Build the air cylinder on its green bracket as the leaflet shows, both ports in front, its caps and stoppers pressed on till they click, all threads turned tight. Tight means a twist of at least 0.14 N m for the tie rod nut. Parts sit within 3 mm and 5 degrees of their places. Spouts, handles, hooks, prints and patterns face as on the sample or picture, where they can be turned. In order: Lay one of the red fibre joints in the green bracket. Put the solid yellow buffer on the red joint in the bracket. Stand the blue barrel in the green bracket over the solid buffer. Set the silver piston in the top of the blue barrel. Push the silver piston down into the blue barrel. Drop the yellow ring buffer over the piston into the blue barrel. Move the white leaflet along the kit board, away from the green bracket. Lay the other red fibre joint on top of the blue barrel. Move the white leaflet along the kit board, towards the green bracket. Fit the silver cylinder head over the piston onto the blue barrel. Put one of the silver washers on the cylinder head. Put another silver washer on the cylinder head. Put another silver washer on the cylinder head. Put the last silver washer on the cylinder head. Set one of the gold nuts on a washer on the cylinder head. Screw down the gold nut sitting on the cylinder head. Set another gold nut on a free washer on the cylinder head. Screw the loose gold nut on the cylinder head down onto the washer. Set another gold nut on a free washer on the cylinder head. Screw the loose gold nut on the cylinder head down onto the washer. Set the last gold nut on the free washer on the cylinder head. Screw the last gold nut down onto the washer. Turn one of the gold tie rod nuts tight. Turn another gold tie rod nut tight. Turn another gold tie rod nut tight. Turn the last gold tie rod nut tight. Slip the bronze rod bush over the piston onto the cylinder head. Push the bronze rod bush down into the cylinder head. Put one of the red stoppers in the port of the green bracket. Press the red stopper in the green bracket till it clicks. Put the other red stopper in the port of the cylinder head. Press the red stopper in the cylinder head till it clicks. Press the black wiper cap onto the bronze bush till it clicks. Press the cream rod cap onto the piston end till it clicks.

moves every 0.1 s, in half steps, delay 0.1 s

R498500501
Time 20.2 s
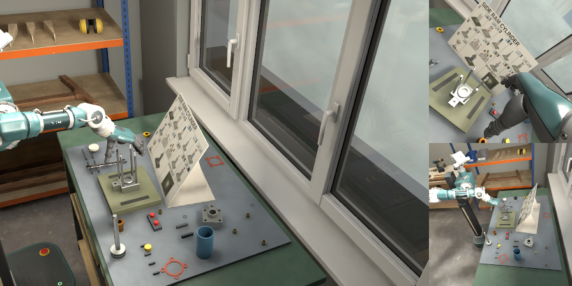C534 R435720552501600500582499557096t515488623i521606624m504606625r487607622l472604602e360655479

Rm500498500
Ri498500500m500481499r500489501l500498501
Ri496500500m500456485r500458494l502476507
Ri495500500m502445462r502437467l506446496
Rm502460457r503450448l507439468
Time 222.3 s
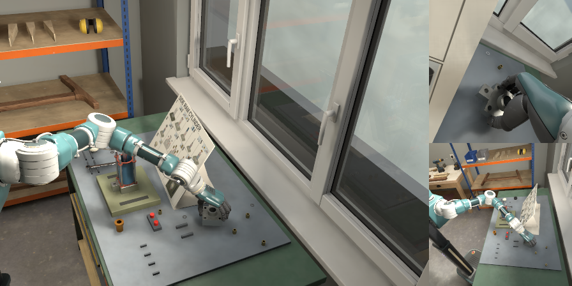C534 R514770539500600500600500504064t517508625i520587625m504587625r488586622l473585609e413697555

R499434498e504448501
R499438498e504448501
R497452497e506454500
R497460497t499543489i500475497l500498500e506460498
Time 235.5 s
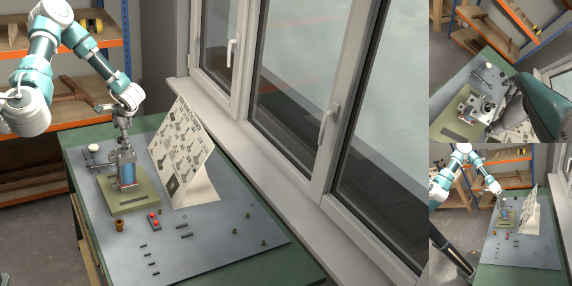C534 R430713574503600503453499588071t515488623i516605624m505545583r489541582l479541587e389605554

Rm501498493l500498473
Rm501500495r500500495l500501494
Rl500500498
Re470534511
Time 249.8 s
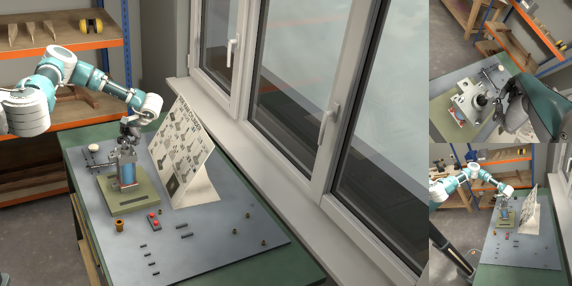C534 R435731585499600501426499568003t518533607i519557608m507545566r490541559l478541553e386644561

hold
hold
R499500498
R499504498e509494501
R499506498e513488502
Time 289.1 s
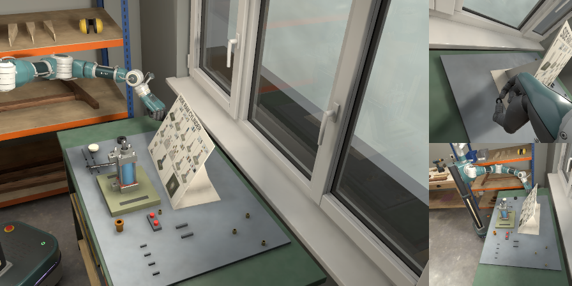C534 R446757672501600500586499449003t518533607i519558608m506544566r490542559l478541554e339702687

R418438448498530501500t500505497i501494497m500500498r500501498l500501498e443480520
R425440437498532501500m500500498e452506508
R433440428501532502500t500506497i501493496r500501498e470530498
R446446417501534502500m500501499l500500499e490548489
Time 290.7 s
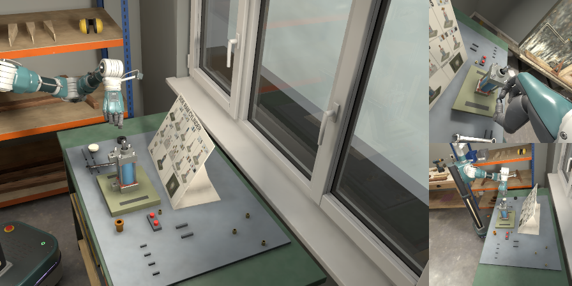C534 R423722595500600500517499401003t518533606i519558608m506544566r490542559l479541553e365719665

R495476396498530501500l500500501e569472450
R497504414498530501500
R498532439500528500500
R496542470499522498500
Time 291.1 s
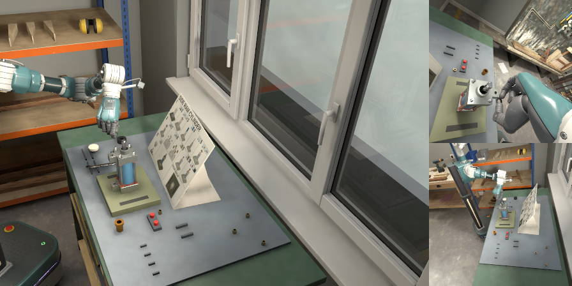C534 R422723577499600499495499400003t518533606i519558608m506545566r490542559l478541554e375717656

R497538491499514498500
R496522499
hold
hold
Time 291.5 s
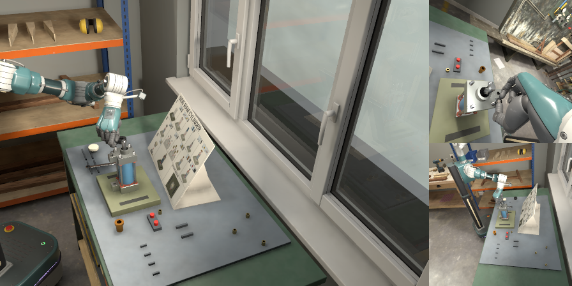C534 R422728576500600499489499401003t518533606i519558608m506545566r490542559l478541554e374719655

hold
R498510501
R498518501
R496514499
R496504499
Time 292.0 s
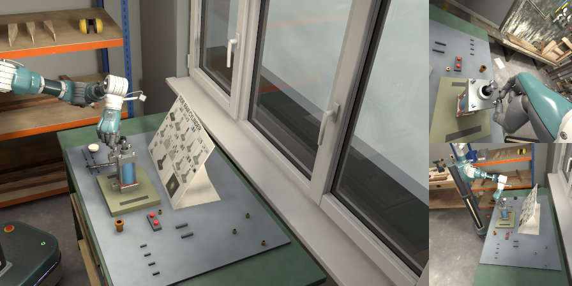C534 R422731576500600499489499401003t518533606i519558608m506545566r490542559l478541554e373720656

hold
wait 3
R497500497
R497504497
R497506499
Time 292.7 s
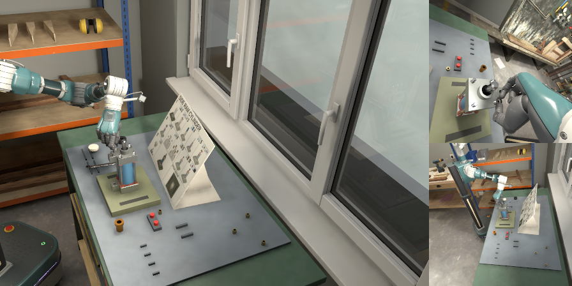C534 R422731576500600499489499401003t518533606i519558608m506545566r490542559l478541554e373721656

R497508499
R497508499
R497508499
R497508499
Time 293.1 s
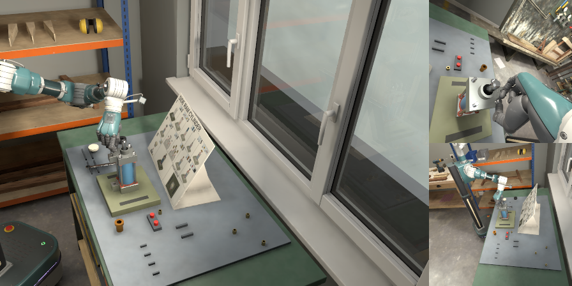C534 R422733576500600499489499401003t518533606i519558608m506545566r490542559l478541554e372721656

R497510499
hold
R497502499
hold
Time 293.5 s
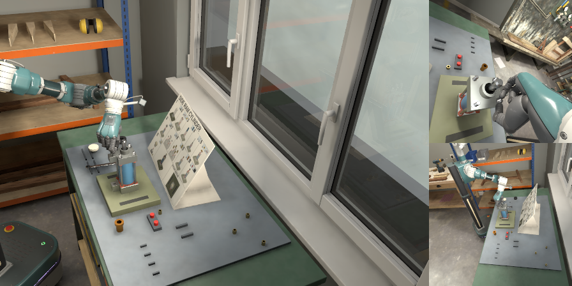C534 R422735576500600499489499401003t518533606i519558608m506545566r490542559l478541554e372722656

hold
Rt500501499i500498499
R497496499t499500500i500499500
R497494499t500499500i500501500
R497492499t500498500i500502500
R497482499t501497500i500504500
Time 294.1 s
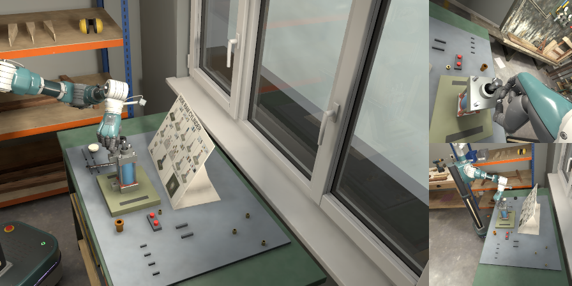C534 R422734576500600499489499401004t517533606i519559608m506545566r490542559l478541554e372722656

R497466499t500496500i499506500m500499504r500499503l500500502
R497446499i499505500m500499505r500498503
R497434499m500500506r500498503
R497442499m500500504r500499503l500500502
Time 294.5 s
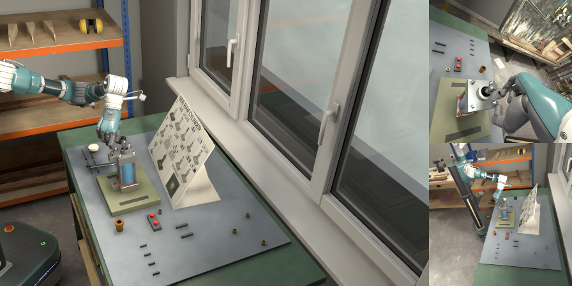C534 R422726576500600499489499401011t518529606i518565608m506543570r490540562l478541556e375717655

R496458499m500500503
R497476499r500500502
Rr500501502l501498503
hold
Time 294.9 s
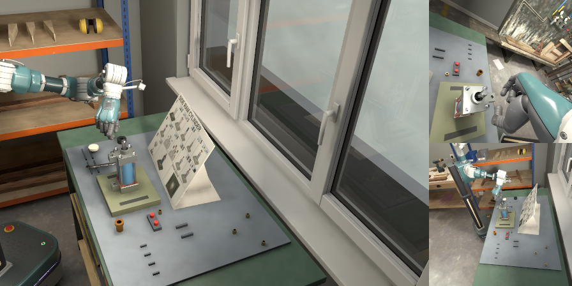C534 R422718576500600499489499401011t518528606i518566608m506543574r490540565l478541557e378714655

Rl500499501
hold
hold
R496500499
Rl501500500
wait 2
R494502506500494500500t500498500i500502500
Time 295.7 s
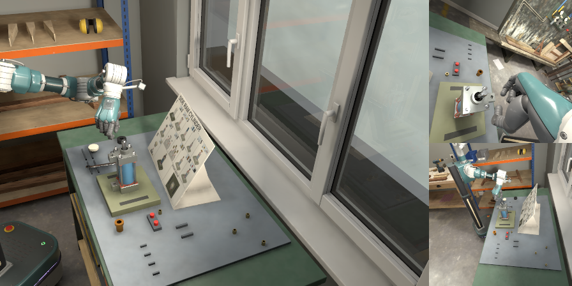C534 R422719576500600499489499401011t518528606i518566608m506543574r490540566l479539559e377714655

R490508514500486500500
R487514524500478500500
R487518530500470500500
R485520535500466500500
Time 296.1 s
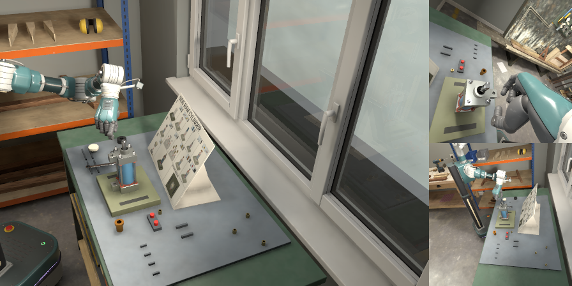C534 R421721581500600499504499400014t518526606i518568608m506544574r490540566l479539559e372717659

R485522537500462500500
R483522538500462500500
R483522538500462500500
R483522538500462500500
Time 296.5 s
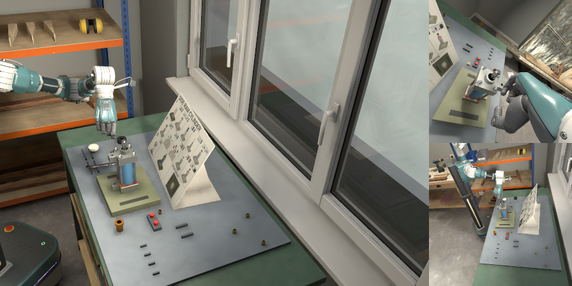C534 R418726589500600499531499405014t518526606i518568608m506544574r490540566l479539559e363721665

R485522537500462500500
R485522537502462499500e458524513
R485522537502462499500
R483524538500462500500
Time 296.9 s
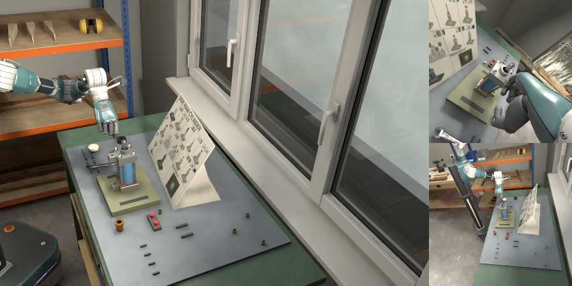C534 R416731597500600499556499417014t518526606i518568608m506544574r490540566l479539559e353726669

R483524538500462500500
R485524537500464500500
R485524537500464500500e461534492
R485526537502462499500e462550475
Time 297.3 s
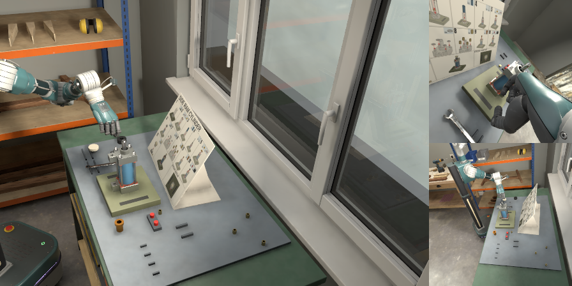C534 R413736605500600499576499435014t518526606i518568608m506544574r490540566l479539559e344731670

R487526534502462499500e464556464
R486526532500462500500e465554459
R486528532500462500500e466554457
R486528532502462499500e467552454
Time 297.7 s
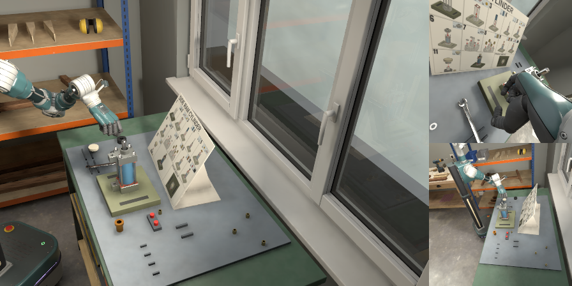C534 R410742612501600499591499458014t518526606i518568608m506544574r490540566l479539559e336743662

R488528532502462499500e468548450
R488530532502462499500e466544446
R487532530502462499500e468542444
R486532528500462500500e469540441
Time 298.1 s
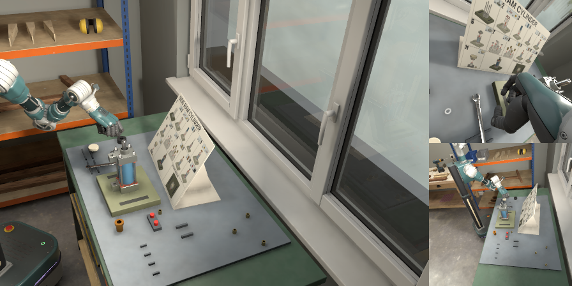C534 R408749619501600500599499485014t518526606i518568608m506544574r490540566l479539559e328752651

R488534527500462500500e473536440
R488534527502462499500e472534438
R488536527502462499500e473530435
R490536527502462499500e476526432
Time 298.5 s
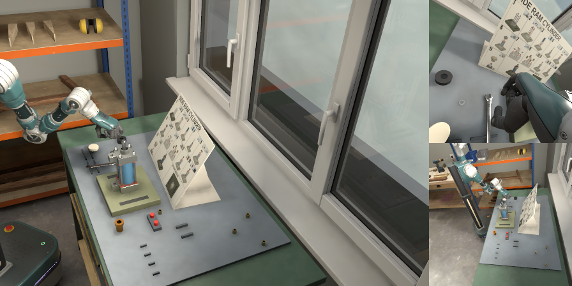C534 R406756625501600500599499512014t518526606i518568608m506544574r490540566l479539559e322760638

R490536525500462500500e479524429
R490536525500462500500e481520426
R490538525502462499500e482516426
R491540522502462499500e487512426
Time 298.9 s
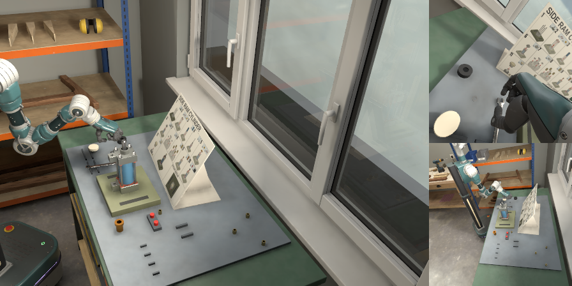C534 R405764631501600500592499539014t518526606i518568608m506544574r490540566l479539559e317764623

R490540520502462499500e491510425
R491540522502462499500e497506425
R491540522500464500500e501502425
R490536520500466500500e507498428
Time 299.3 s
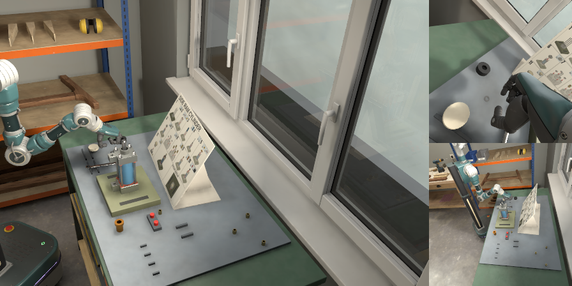C534 R403773635501600500578500562014t518526606i518568608m506544574r490540566l479539559e316765608

R491532518502470499500e510496433
R494524513502476499500e511494445
R495516510502484499500e508494463
R498508505e506496481
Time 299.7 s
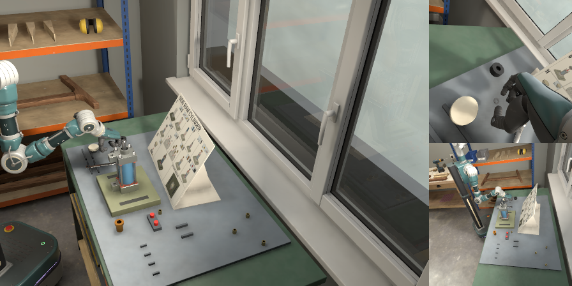C534 R402778638501600501566499575014t518526606i518568608m506544574r490540566l479539559e317764596

R498502501500498500500
R498498501
hold
hold
hold
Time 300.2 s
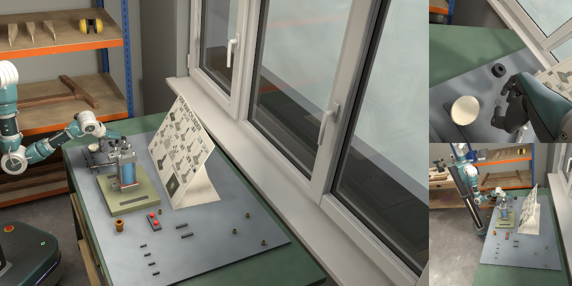C534 R402779639500600500565499576014t518526606i518568608m506544574r490540566l479539559e317764595

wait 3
R500498500500494500500e510498486
R501498502500486500500e520494467
R500500500500476500500e533486448
R500500500500470500500e539480436
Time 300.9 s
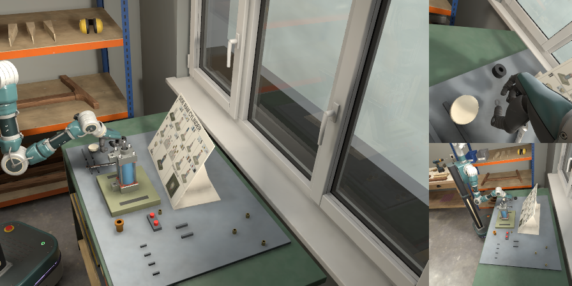C534 R403779639500600501560499580014t518526606i518568608m506544574r490540566l479539559e321763589

R500500500500464500500e545476434
R500500500502462499500
R500500500502462499500
R499498503500462500500
